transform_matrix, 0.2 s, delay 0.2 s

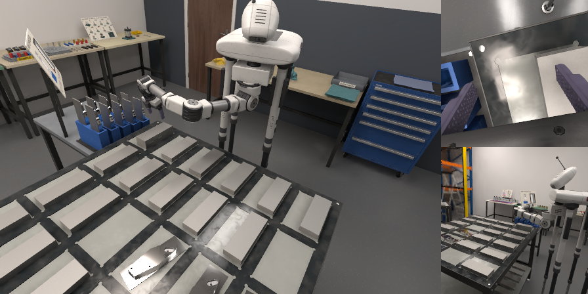R 354 -517 103, -25 6 -97, 27 96 -1, 96. Base. Camera 1493 233 820, -78 -23 -58, -32 94 6
matrix: -0.930 0.266 -0.253 0.354 0.258 0.964 0.064 -0.517 0.261 -0.006 -0.965 0.103; gripper: 0.096
base: 0.000 0.000 0.000

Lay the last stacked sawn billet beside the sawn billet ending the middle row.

matrix: -0.819 0.265 -0.509 0.412 0.225 0.964 0.141 -0.491 0.528 0.001 -0.849 0.111
